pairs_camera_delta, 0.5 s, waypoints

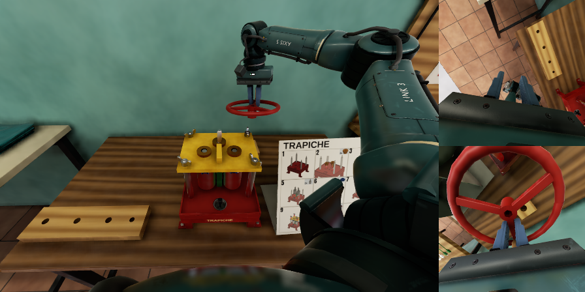R 129 -158 590, 13 79 60, -90 -16 41, 14. L -451 149 116, -20 63 75, 62 -51 60, 34. Base. Head -32 40. Camera 544, 0 -77 -64

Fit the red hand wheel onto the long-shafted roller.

R: position x=-21 y=+10 z=-34 rotation rx=-5.5 ry=-25.9 rz=-18.0 grip=-13 | L: position x=+0 y=+1 z=+0
